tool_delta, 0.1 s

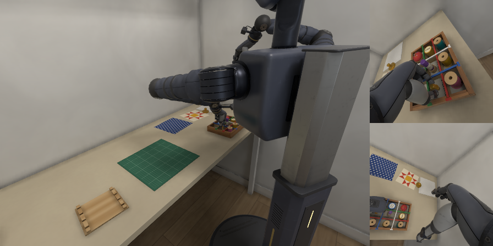R 314 141 1061, 0 100 0, -50 0 87, 96, tips 15 -12 123, 21 106 124, 4 106 125, -13 107 122, -28 104 102. L 200 498 992, 0 100 -1, -52 -1 -86, 5, tips 15 -33 124, 15 -62 125, 7 -45 63, -10 -43 56, -22 -42 51. Base. Camera 542, -3 42 91, 100 6 0

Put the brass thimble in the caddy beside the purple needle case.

R500500500t500500500 L500500490500500500504t500502500i500498500m500500500r500500500l501501500 B500500500
